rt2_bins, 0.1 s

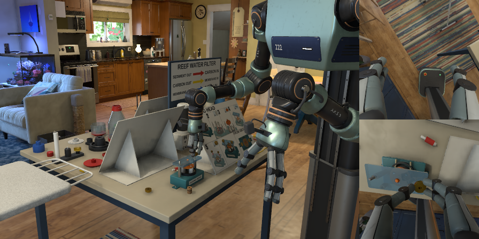R 292 -352 917, 0 0 -100, -70 -71 0, 15, tips 0 -17 145, 12 15 147, -12 16 146. L 368 243 1062, 34 0 -94, 0 -100 0, 126, tips 0 75 145, 12 -74 147, -12 -74 147. Base. Camera 748 845 1386, -30 -92 -25, -95 31 1

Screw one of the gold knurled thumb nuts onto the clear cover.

0 129 127 128 128 128 114 254 128 128 128 128 128 128 128 128 128 128 128 128 128 128 128 0 128 128 128 128 128 128 128 128 128 128 128 128
